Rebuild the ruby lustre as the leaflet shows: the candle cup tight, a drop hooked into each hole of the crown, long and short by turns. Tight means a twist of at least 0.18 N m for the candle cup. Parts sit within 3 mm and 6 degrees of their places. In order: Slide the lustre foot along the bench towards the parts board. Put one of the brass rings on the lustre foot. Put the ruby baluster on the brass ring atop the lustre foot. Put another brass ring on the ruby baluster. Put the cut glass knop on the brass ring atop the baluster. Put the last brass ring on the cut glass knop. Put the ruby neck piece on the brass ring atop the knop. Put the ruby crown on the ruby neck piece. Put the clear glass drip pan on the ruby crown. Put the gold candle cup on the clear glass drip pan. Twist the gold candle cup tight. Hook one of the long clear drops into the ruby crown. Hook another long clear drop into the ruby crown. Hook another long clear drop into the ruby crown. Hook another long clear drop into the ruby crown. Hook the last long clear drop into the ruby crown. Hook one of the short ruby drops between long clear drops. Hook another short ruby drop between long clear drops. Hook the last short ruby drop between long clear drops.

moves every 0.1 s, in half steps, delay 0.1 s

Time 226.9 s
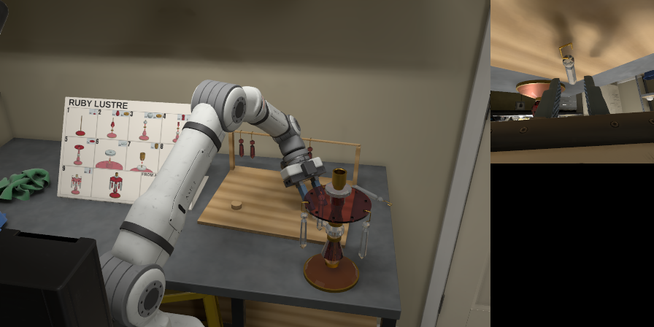C529 R544681516534571438587501549030e482591479

hold
hold
R500500497500500500470
hold
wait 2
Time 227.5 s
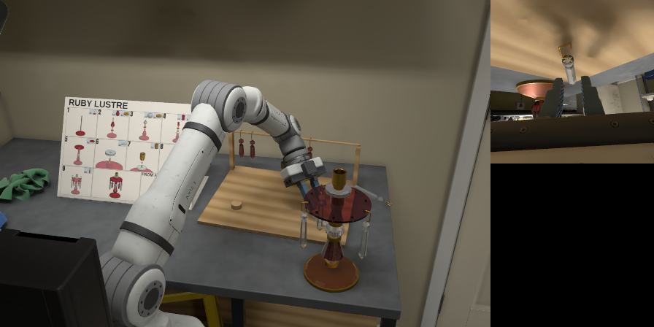C529 R544681516534570438587501549013e482591479

hold
hold
hold
hold
R506506476
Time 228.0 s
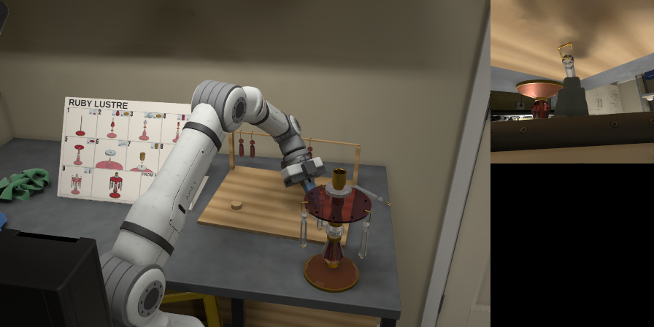C529 R544681516534570438587501549000e482591479

R515510459
R517518458
R512524474
R508520491
